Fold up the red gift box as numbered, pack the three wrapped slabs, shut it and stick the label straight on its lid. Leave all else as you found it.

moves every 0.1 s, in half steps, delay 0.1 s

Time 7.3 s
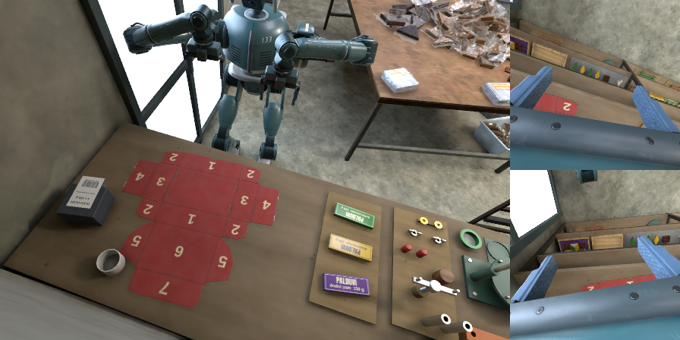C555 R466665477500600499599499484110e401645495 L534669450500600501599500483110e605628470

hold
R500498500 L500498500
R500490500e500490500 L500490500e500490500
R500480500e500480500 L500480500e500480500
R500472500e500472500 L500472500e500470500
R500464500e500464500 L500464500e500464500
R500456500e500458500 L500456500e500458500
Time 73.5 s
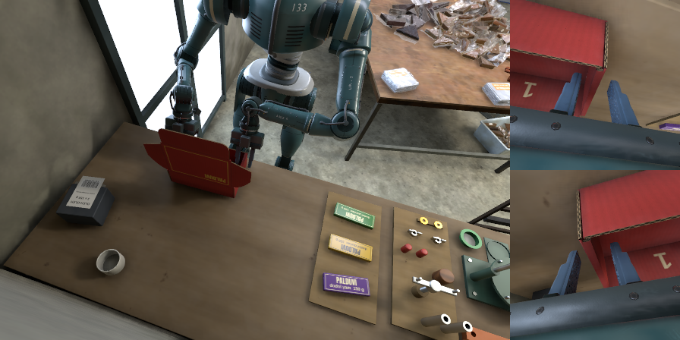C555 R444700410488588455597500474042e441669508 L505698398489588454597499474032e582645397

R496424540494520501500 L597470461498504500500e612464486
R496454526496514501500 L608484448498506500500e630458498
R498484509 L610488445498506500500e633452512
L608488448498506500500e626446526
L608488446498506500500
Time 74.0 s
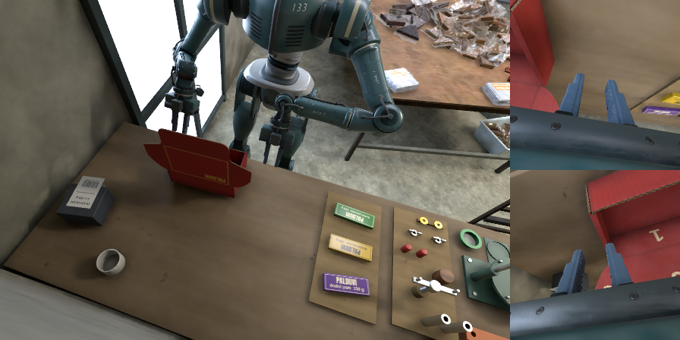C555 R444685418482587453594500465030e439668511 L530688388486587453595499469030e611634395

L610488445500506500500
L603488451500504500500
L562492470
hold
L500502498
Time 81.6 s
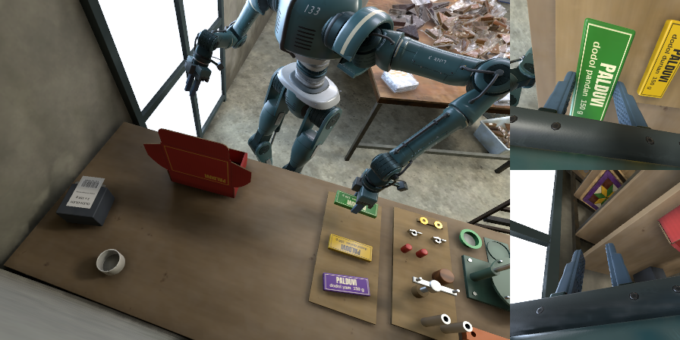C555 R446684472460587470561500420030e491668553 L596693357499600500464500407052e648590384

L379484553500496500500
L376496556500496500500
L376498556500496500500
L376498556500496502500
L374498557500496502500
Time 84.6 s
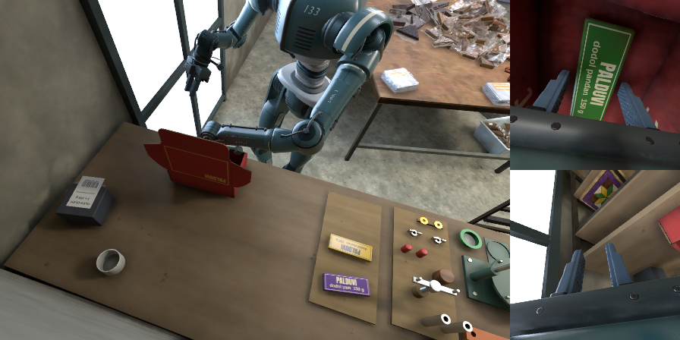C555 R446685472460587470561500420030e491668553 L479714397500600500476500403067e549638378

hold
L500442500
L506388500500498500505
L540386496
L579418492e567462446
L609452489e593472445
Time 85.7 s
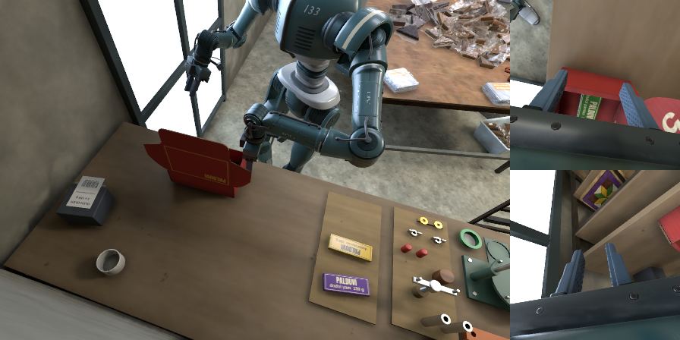C555 R446685472461587470561500420030e491668553 L515690391499600499475499403072e584625359

L615498425
L607500417501502498500
L603500412
L599502411500502498500
L601502408
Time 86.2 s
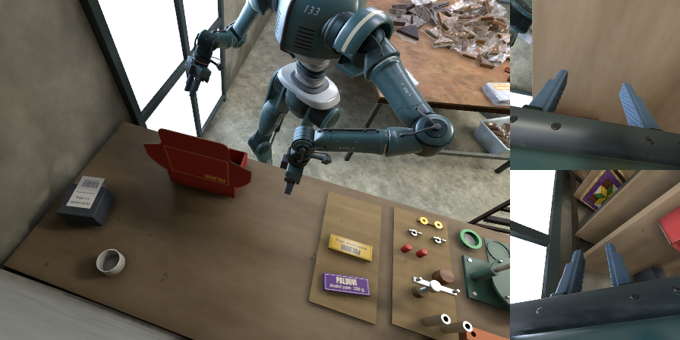C555 R446685472461587470561500420030e491668553 L546689370499600500474500404072e619613362

L601504410500502500500
L599504411500502500500
L601504410500502498500
L603504412500504498500
L602506414
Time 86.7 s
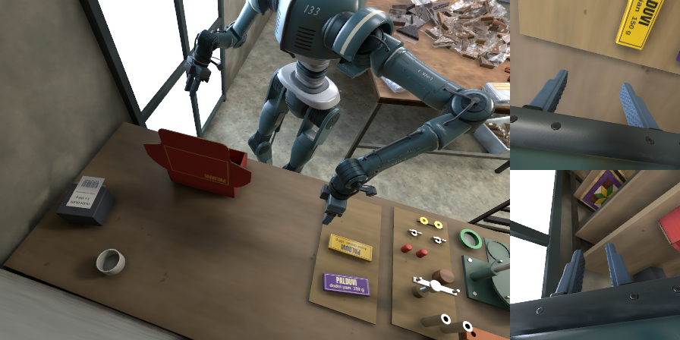C555 R446685472461587470561500420030e491668553 L574690344500600500472500404072e636601371

L602506412500502500500e515494511
L595506418e508502506
L556504453500502498500
L519502485500502498500
hold
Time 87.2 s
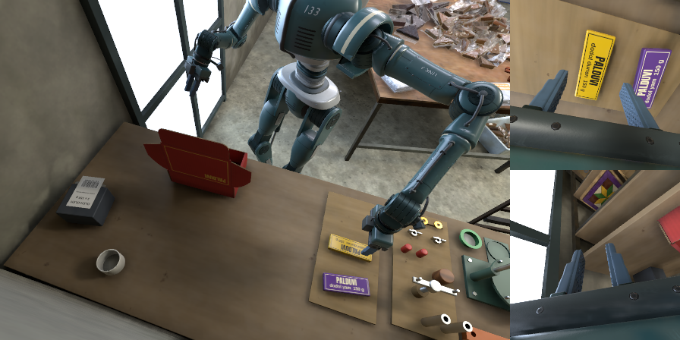C555 R446684472460587470561500420030e491668553 L598692323500600500470500404072e639599374

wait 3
L498500500
hold
L498500500
hold
hold
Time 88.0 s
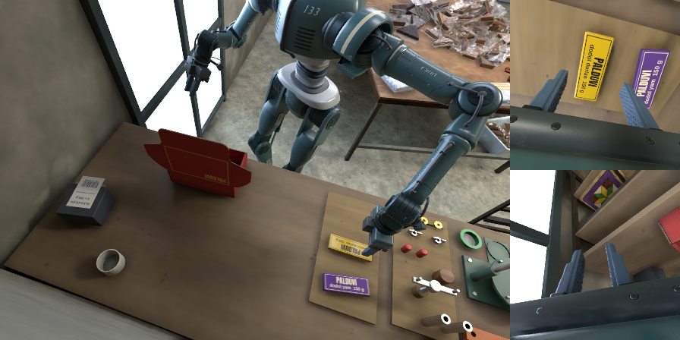C555 R446685472460587470561500420030e491668553 L598692323500600500470500405072e639599374

hold
L487538505500498500495
L475574508
L477576508
L487562505500498500500
L495552503
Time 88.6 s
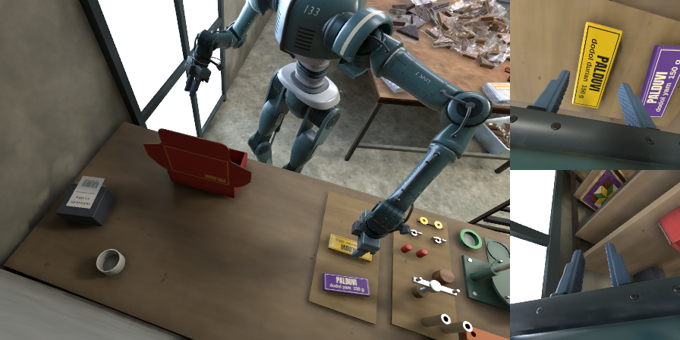C555 R446685472461587470561500420030e491668553 L594704324500600500471500404067e634604370

L498544500
L500524500
L500506500
hold
L500500500500500500481
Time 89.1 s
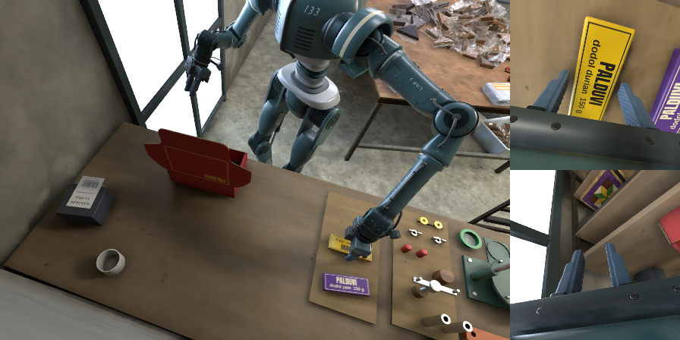C555 R446685472460587470561500420030e491668553 L593713325500600500472500404067e630608368

hold
L500500500
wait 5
L500498500
hold
hold
L497444503
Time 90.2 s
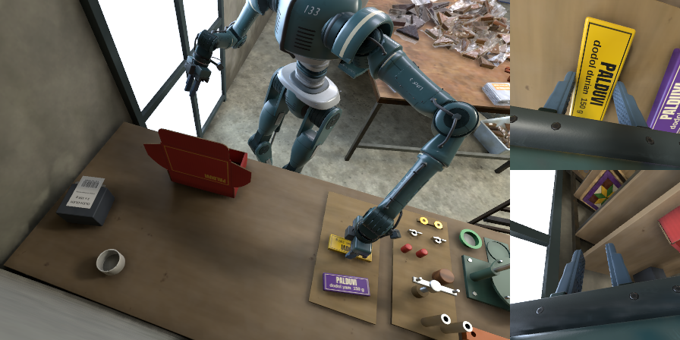C555 R446685472460587470561500420030e491668553 L593713325500600500472500404052e630608368

L490392509
L467390533
L438418557
L418454575
L408482585500498500500
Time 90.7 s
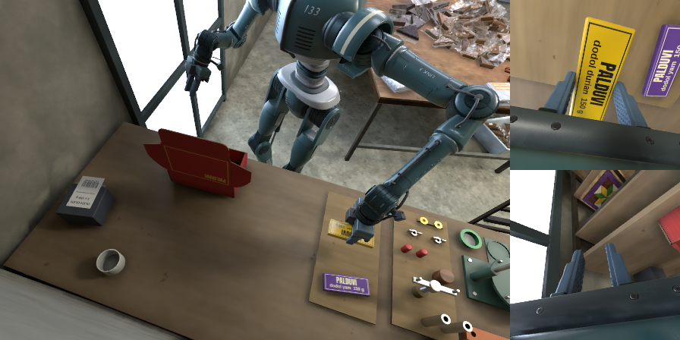C555 R446685472460587470561500420030e491668553 L586692332500600500472500404052e637600373

L405496588
L405498588
L403498589
L405498588
L405498588e425540465
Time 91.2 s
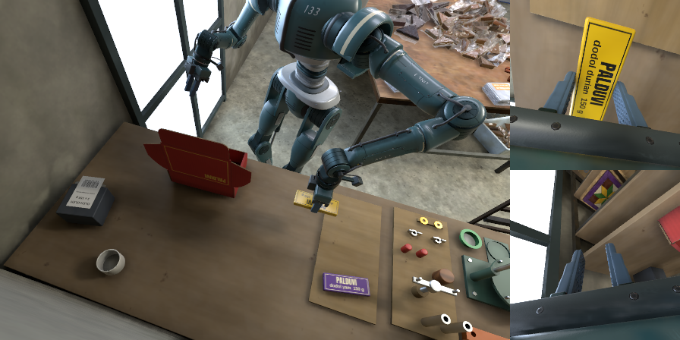C555 R446685472460587470561500420030e491668553 L560689356501600500472500404052e629606367

L405498588e413540466
L402498587e404544471
L402500585500498502500e394548480
L395498576e384546488
L391498565e374542499
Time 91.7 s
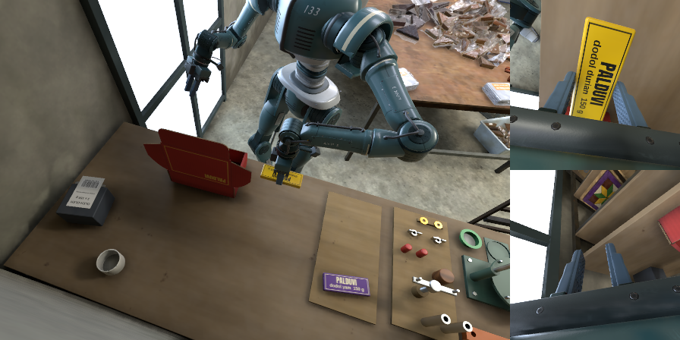C555 R446684472460587470561500420030e491668553 L534689381500600500473500404052e604619359

L383498552e372532508
L378498541
L375496530
L371498520
L372508516499500502500
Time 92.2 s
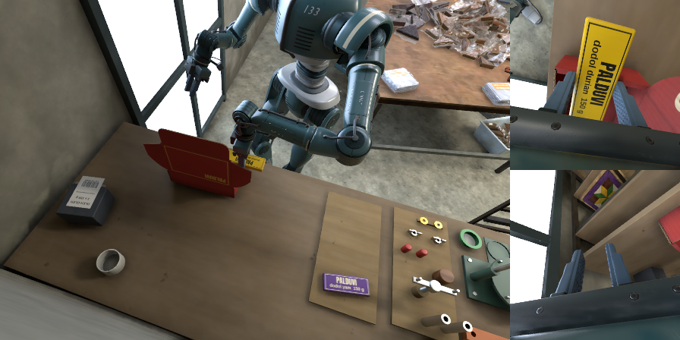C555 R446685472460587470561500420030e491668553 L501689394501600501473501404052e569627363

L386518514
L432514509
L480504501
hold
L501500498500500500500
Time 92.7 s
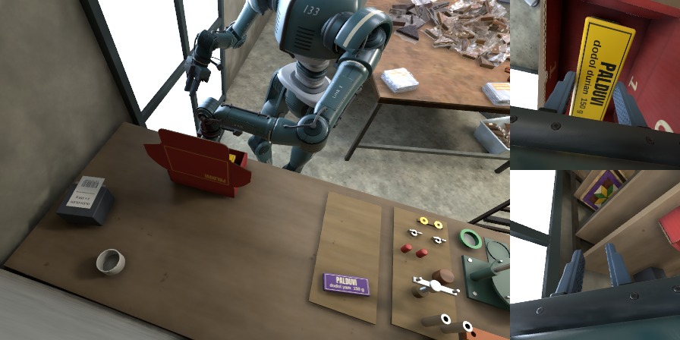C555 R446685472460587470561500420030e491668553 L478691398500600500474500404052e549629373

hold
L500500500
L500508500
L500550500
L502592500e497534519
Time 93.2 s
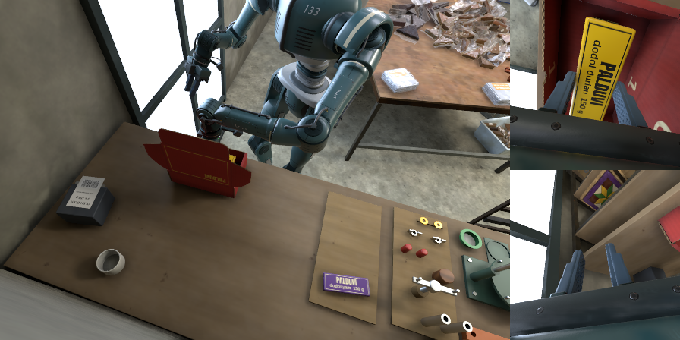C555 R446685472460587470561500420030e491668553 L478692398500600500474500404052e549630373

L502588500e497532519
L500558500500500500515e498522515
L500528502
hold
hold
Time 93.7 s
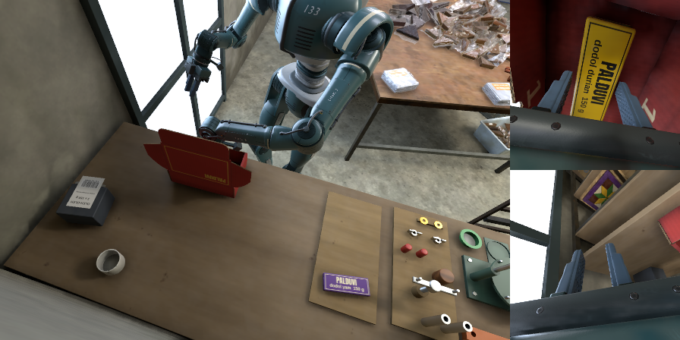C555 R446685472460587470561500420030e491668553 L478710398500600500474500404065e548636377

hold
hold
L504444499
L514394498500500500505
L552406495
L595442490500498500500
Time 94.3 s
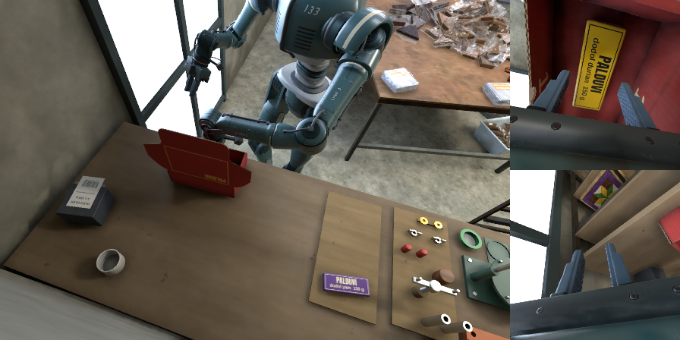C555 R446685472461587470561500420030e491668553 L480698398500600500474500404069e550632373

L620468484
L629486480501498498500e612480455
L628494469501496498500
L625496454
L614496436501498498500
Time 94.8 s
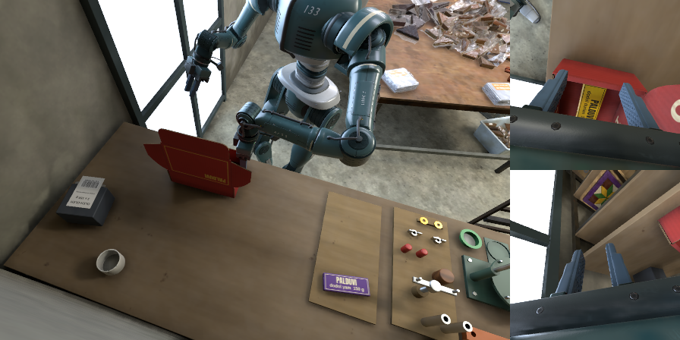C555 R446685472461587470561500420030e491668553 L510690392500600500476500403072e578626360

L602498421501496498500
L592500407
L581500397500496498500
L576500394499496496500
L574500393500496498500
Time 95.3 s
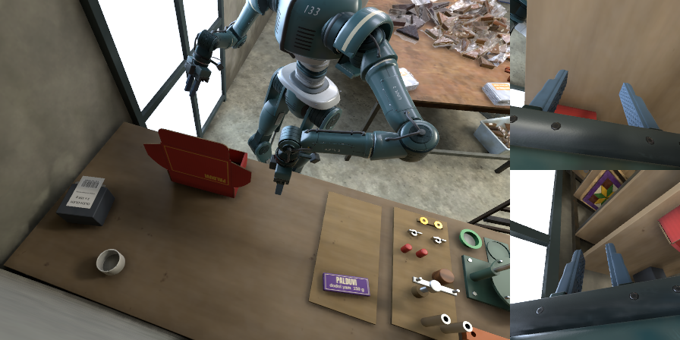C555 R446685472460587470561500420030e491668553 L537689369501600500479500402072e610616360

L574502393500496498500
L576502392500496498500
L574502394500496498500
L576502392500496498500
L576504394500496498500
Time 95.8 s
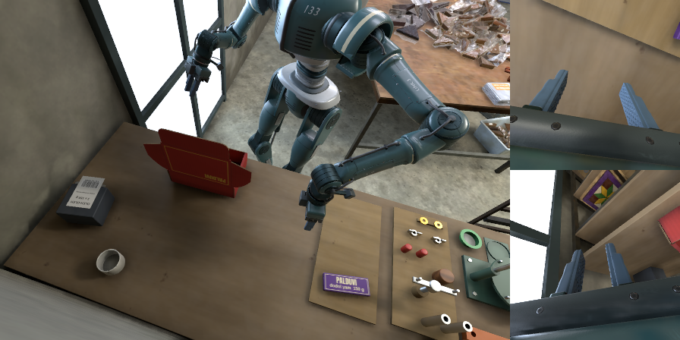C555 R446685472460587470561500420030e491668553 L558690338502600500483500402072e623610364

L578504393498496499500
L577504396498496499500
L577504398500496498500e482506492
L572506403500496498500e467510486
L565504407498496499500
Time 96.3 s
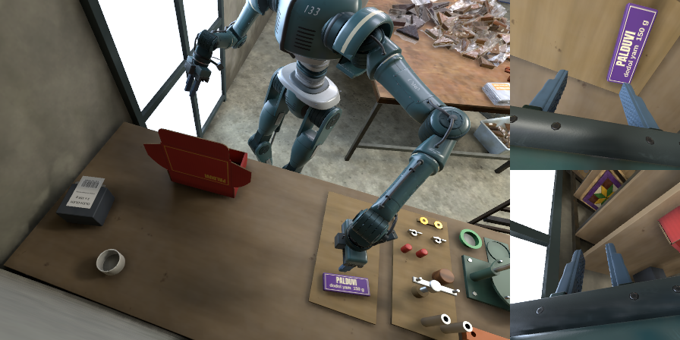C555 R446684472460587470561500420030e491668553 L579691309503600500487501401072e622610364

L546502437
hold
L500500498
L498500500
L500502498500500500495
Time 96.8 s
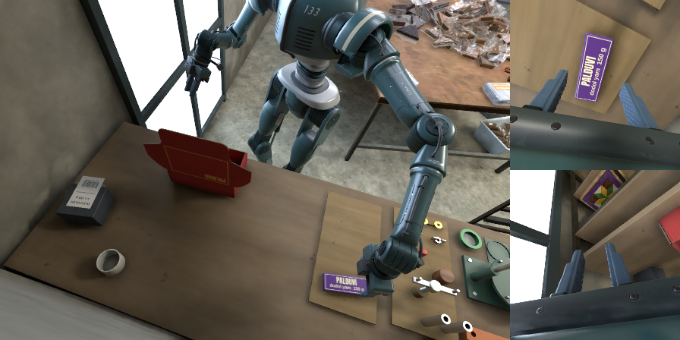C555 R446685472460587470561500420030e491668553 L589691295504600499488500401072e616613361

L490528501
L477564506
L477576506
L484566502
L492554502
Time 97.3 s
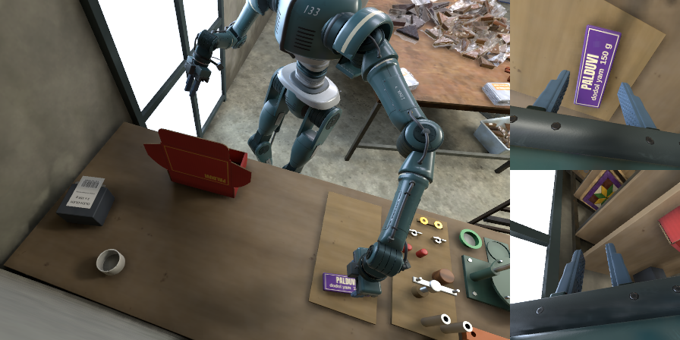C555 R446685472460587470561500420030e491668553 L585703296504600500489500401067e610618360

L496546501
L498530500
hold
hold
L500498500500500500481
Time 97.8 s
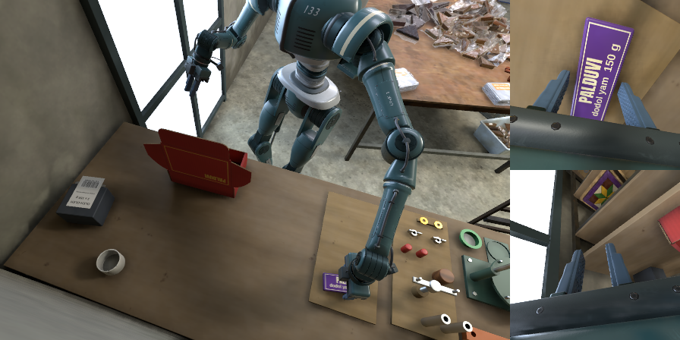C555 R446685472460587470561500420030e491668553 L584713296504600500489500401067e604625361

hold
hold
hold
hold
hold
L497446503
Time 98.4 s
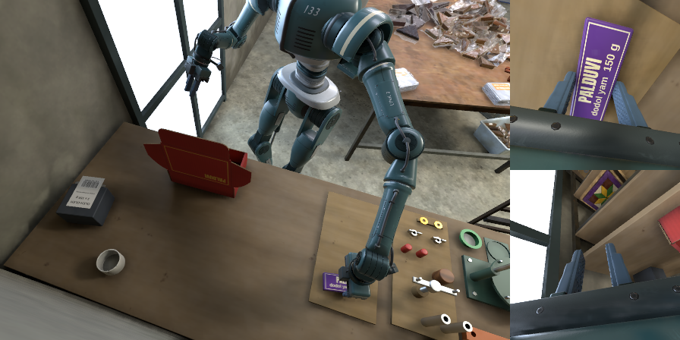C555 R446685472460587470561500420030e491668553 L584713296504600500489500401052e604625361

L491394513
L479390538
L457420567500502500500
L442456587500504500500
L433482602502506500500
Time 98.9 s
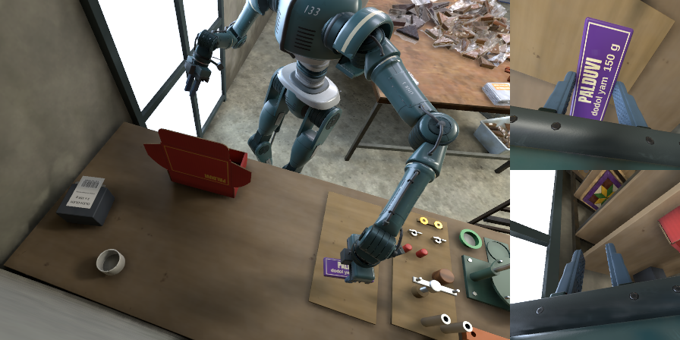C555 R446685472460587470561500420030e491668553 L579692305504600499488499401052e619612362

L429496609502506500500
L425498610
L427498609500504502500e493496496
L429498609500506502500
L426498607
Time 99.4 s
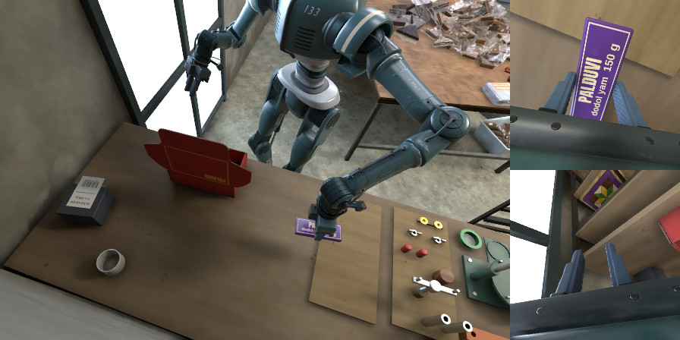C555 R446684472460587470561500420030e491668553 L560689334504600499483499401052e623609364

L427500609502504500500
L427500609502506500500
L427500609
L426498607500504500500e428528483
L425498604
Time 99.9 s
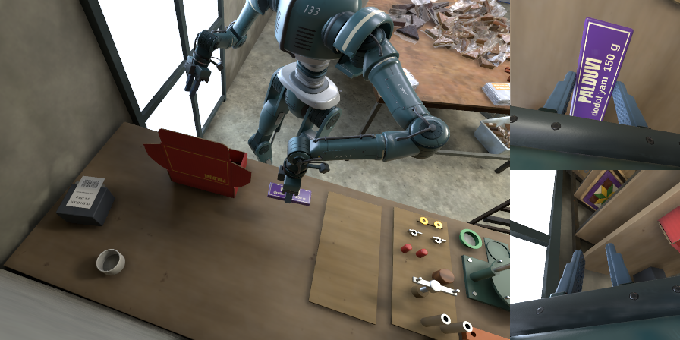C555 R446685472460587470561500420030e491668553 L540689365504600499479500402052e611616360

L415498596500504502500
L404500586
L392498569500502500500
L383498552500504500500e373520520
L375496538
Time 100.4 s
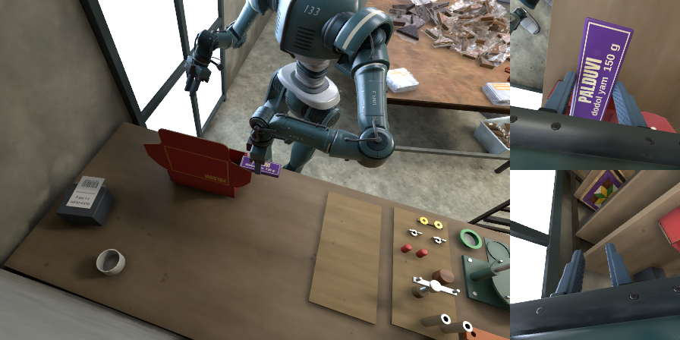C555 R446685472460587470561500420030e491668553 L515689390504600499476500403052e582625360

L374498524
L374508517500502502500
L384518515
L428514508499502502500
L473504501
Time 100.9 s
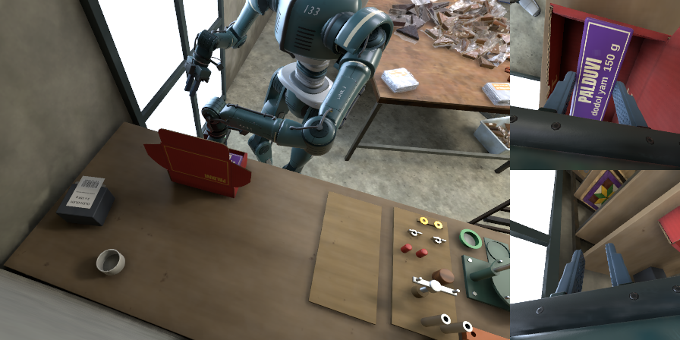C555 R446685472460587470560500420030e491668553 L482691398504600499474501403052e550628372

hold
L501500498500500500500
hold
L502504500
L501538498
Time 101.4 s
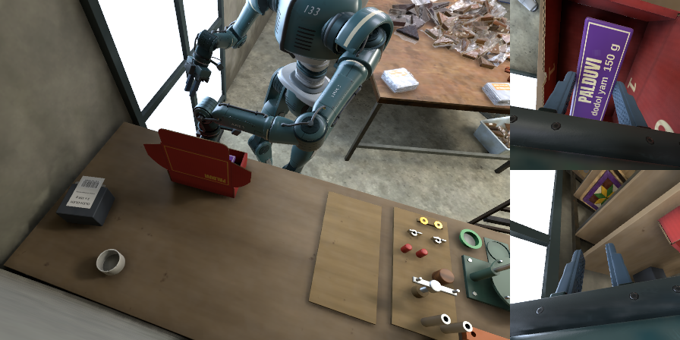C555 R446685472460587470561500420030e491668553 L478692398504600499473500404052e547628374

L500576498
L500572500
L500546500500500500515
L500518500
hold
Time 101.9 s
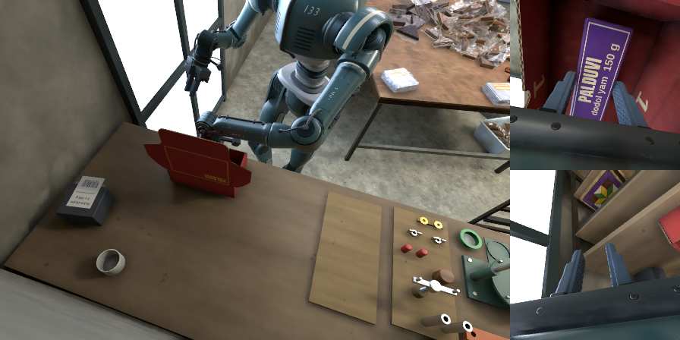C555 R446685472461587470561500420030e491668553 L478706398504600499474500404057e547635377

hold
hold
hold
L500446500e502470483
L500396502501500504500e507450469
L504394507502496518500
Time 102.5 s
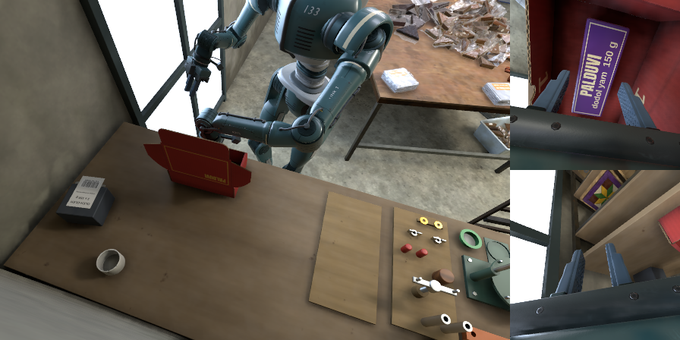C555 R446685472461587470561500420030e491668553 L478698398503600499474500404067e547633376

L512416514506492532500
L515444517508490541500
L515470519509488545500
L518478520508488548500
L518478520508490549500
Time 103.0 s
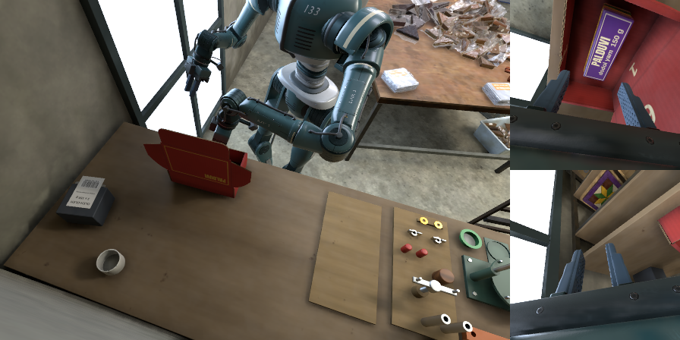C555 R446685472461587470561500420030e491668553 L482681402469595503483498401067e563628365

L518476520508490549500
L517476518509490545500
L511484512507494527500
hold
hold
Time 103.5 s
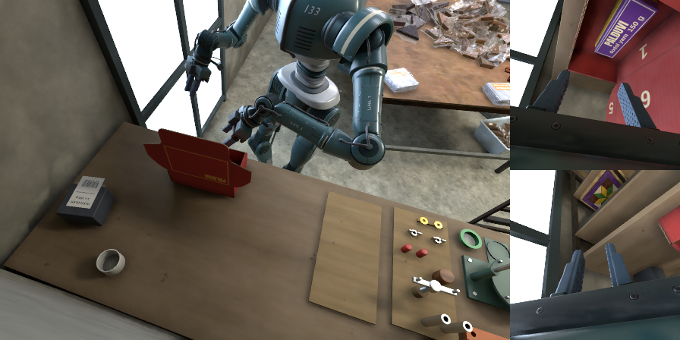C555 R446684472460587470561500420030e491668553 L486675406437578505492500400067e584633362

hold
hold
hold
Le501510504
Le506532515
L500500502e508548525
